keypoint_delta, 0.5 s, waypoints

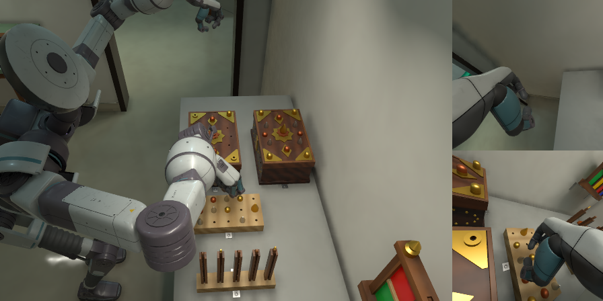R 23 1033 730, 0 100 0, 82 0 -58, 11, tips 24 36 134, 26 81 135, 8 54 93. L -52 755 1363, -1 100 0, -72 0 -69, 10, tips 24 -37 133, 26 -79 135, 9 -54 93. Base. Camera 1130, 2 74 67, 100 -2 0

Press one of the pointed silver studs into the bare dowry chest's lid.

R501525493497500504504500498t500500500i500500500m500500500 L500500500497500498503500504t500501500i500500500m500500500 B500500500
